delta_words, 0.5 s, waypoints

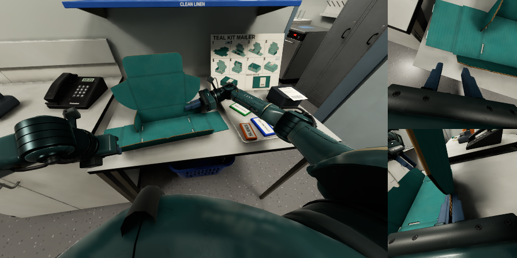R -29 361 491, -94 24 -25, -26 0 97, 3. L -266 348 230, -13 88 45, 97 1 26, 40. Base. Head -17 46. Camera 414, 0 72 69, 100 0 0

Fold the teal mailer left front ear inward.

R down 1 tipaway 0 open 1 L left 6 down 34 away 69 tipnear 9 tipright 3 B500500500 E501499
